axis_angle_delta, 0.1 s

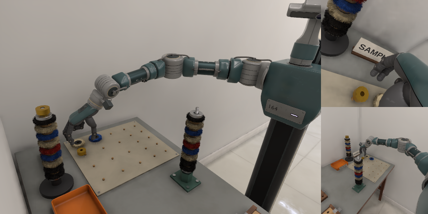R 711 -432 75, -1 0 -100, 96 -27 -1, 59, tips 15 10 124, 24 84 125, 6 84 125, -10 40 66, -21 40 59. Base. Camera 922 235 535, -60 -68 -43, -77 64 8

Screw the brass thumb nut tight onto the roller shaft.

position: 0.9 -0.7 -2.8; rotation: -0.17 -0.64 0.75 0.6; gripper: 5.9; thumb: 0.0 0.0 0.0; index: 0.0 0.0 0.0; middle: 0.0 0.1 0.0; ring: 0.0 0.0 0.0; little: -0.1 0.0 0.0
base: 0.0 0.0 0.0
